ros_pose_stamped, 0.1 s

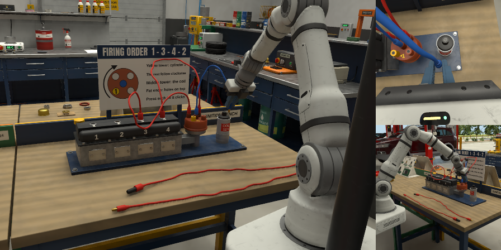R 667 -265 208, 54 -9 -84, -20 -98 -3, 15. Base. Camera -302 648 559, 77 -56 -32, -58 -82 4
pose: {position: {x: 0.6668, y: -0.2651, z: 0.2082}, orientation: {x: 0.953, y: -0.101, z: 0.284, w: 0.016}}
gripper: {position: 0.0146}
base: {forward: 0.0000, left: 0.0000, turn_left: 0.000}

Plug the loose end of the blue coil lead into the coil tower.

pose: {position: {x: 0.6996, y: -0.2929, z: 0.2088}, orientation: {x: 0.952, y: -0.095, z: 0.291, w: 0.022}}
gripper: {position: 0.0005}
